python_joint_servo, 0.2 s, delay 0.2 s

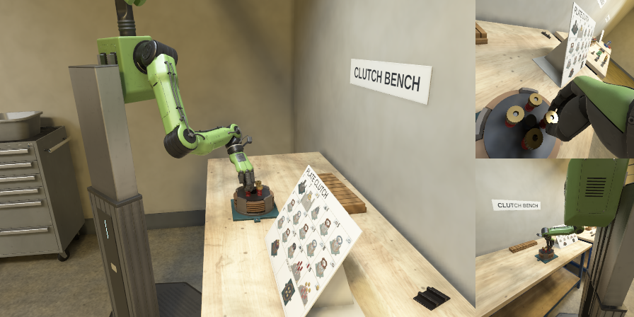R joints -23 35 113 -108 122, 239 -418 111, 0 -2 -100, -40 -92 2, 16, tips 15 30 124, 23 63 126, 6 59 124, -10 43 55. Torso joints 931. Base. Camera -658 -1280 646, 67 67 -32, 70 -71 -5
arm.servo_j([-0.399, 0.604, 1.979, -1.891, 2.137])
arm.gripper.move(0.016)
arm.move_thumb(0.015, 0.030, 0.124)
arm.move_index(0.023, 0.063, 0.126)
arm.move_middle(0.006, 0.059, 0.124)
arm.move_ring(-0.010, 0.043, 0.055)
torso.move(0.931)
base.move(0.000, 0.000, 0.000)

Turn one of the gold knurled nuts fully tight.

arm.servo_j([-0.398, 0.605, 1.979, -1.892, 2.137])
arm.gripper.move(0.011)
arm.move_thumb(0.016, 0.031, 0.124)
